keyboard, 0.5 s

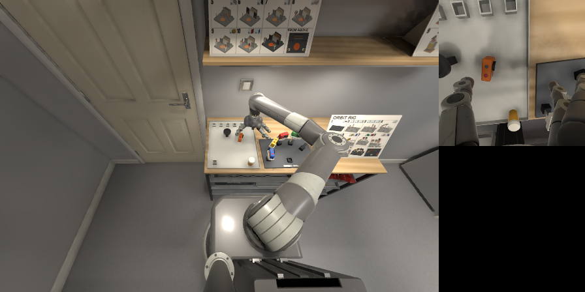R 214 805 625, 4 100 -2, 99 -5 -14, 152, tips 0 -92 176, 30 125 157, 0 90 179, -30 122 160. Base. Camera 897, 0 84 55, 100 0 0

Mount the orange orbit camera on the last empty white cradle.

> a44 r6 w8 i1 e7 l1 x20 thumb 0 15 0 middle 0 -15 -1
